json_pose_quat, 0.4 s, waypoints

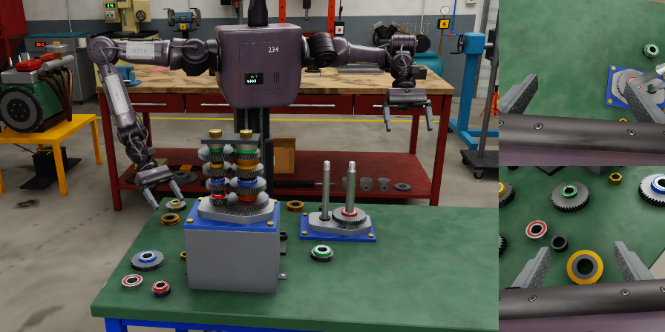R 335 -355 70, 70 41 -59, 50 -86 0, 80. L 472 368 299, 65 -14 -74, -21 -98 0, 110. Base. Camera 1747 -346 719, -92 16 -36, 18 98 -2
{"right": {"position": [0.335, -0.355, 0.070], "rotation": [0.118, -0.860, -0.233, -0.439], "gripper": 0.080}, "left": {"position": [0.472, 0.368, 0.299], "rotation": [0.039, 0.928, -0.098, 0.357], "gripper": 0.110}, "base": [0.000, 0.000, 0.000]}

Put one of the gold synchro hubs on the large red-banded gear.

{"right": {"position": [0.335, -0.356, 0.028]}}
